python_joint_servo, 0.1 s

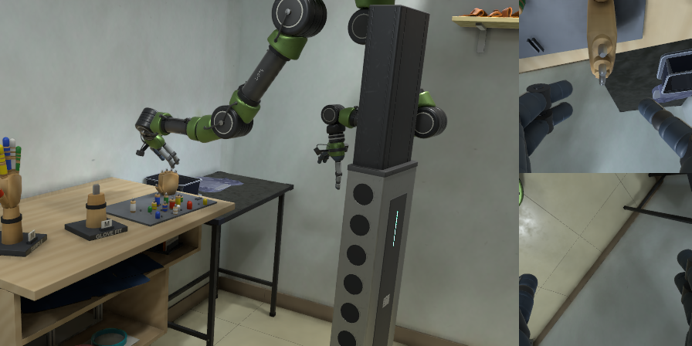R joints -1 -45 139 0 -107 36, 208 -270 134, 33 -37 -87, 76 -44 48, 126, tips 0 -75 146, 12 74 147, -12 74 147. L joints 6 27 62 52 -55 162, 689 120 145, -2 -65 -76, 98 -14 10, 62, tips 0 40 146, 12 -38 146, -12 -39 146. Torso joints 827. Base. Camera -730 1457 552, 58 -79 -22, -79 -60 7
right.servo_j([-0.020, -0.783, 2.422, 0.004, -1.875, 0.625])
right.gripper.move(0.126)
right.move_thumb(0.000, -0.075, 0.146)
right.move_index(0.012, 0.074, 0.147)
right.move_middle(-0.012, 0.074, 0.147)
left.servo_j([0.098, 0.467, 1.091, 0.899, -0.968, 2.826])
left.gripper.move(0.062)
left.move_thumb(0.000, 0.040, 0.146)
left.move_index(0.012, -0.038, 0.146)
left.move_middle(-0.012, -0.039, 0.146)
torso.move(0.827)
base.move(0.000, 0.000, 0.000)

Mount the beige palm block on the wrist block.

left.servo_j([0.099, 0.467, 1.071, 0.910, -0.956, 2.807])
left.gripper.move(0.055)
left.move_thumb(0.000, 0.035, 0.146)
left.move_index(0.012, -0.034, 0.146)
left.move_middle(-0.012, -0.034, 0.147)
